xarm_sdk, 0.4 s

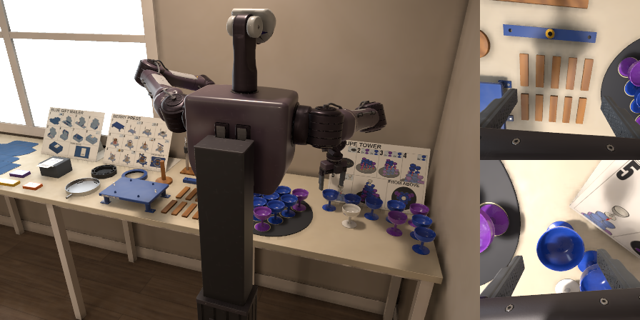R 585 -233 119, 0 0 -100, 65 -76 0, 96. L 531 355 265, 0 0 -100, 0 -100 0, 110. Base. Camera -888 -314 877, 86 30 -41, 33 -94 -1
right.set_servo_cartesian([584.7, -232.7, 119.1, 180.0, 0.1, 40.2])
right.set_gripper_position(738)
left.set_servo_cartesian([531.5, 355.0, 265.3, -180.0, 0.1, 0.0])
left.set_gripper_position(850)
base.move(0.0, 0.0, 0.0)

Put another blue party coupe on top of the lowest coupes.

right.set_servo_cartesian([585.6, -233.1, 110.5, 179.9, 0.1, 40.2])
left.set_servo_cartesian([531.4, 354.9, 265.3, -179.9, 0.0, 0.0])
base.move(0.1, 0.0, 0.0)
